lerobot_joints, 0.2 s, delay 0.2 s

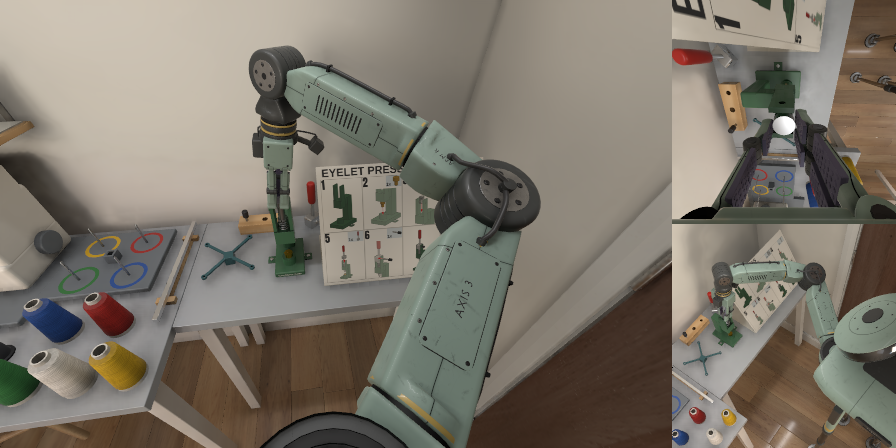R joints 40 105 -71 94 110 -98 -37, 725 118 240, 3 15 -99, -99 -11 -5, 28. Torso joints 606. Base. Camera 240 -1 583, 75 -1 -66, -1 -100 0
{"j1.pos": 39.7, "j2.pos": 105.2, "j3.pos": -71.5, "j4.pos": 93.8, "j5.pos": 109.7, "j6.pos": -98.5, "j7.pos": -37.1, "grip.pos": 23, "t1.pos": 605.9, "forward.pos": 0.0, "left.pos": 0.0, "turn_left.pos": 0.0}

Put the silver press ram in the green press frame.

{"j1.pos": 39.7, "j2.pos": 103.6, "j3.pos": -72.5, "j4.pos": 94.7, "j5.pos": 108.5, "j6.pos": -97.8, "j7.pos": -36.9, "grip.pos": 20, "t1.pos": 606.0, "forward.pos": 0.0, "left.pos": 0.2, "turn_left.pos": 0.0}
